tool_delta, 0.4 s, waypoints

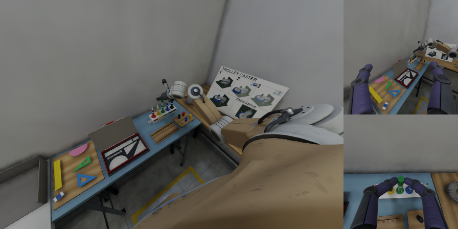R -61 460 596, -41 66 63, 84 0 55, 11, tips 0 -14 146, 0 14 146. L -436 273 -14, 26 7 96, 96 -8 -25, 126, tips 0 75 146, 0 -74 147. Base. Head -37 46. Camera 1499, 0 72 69, 100 0 0

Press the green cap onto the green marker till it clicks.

R476501522499499499489t500510496i500484494 L500500500500500500500 B500500500 E500499
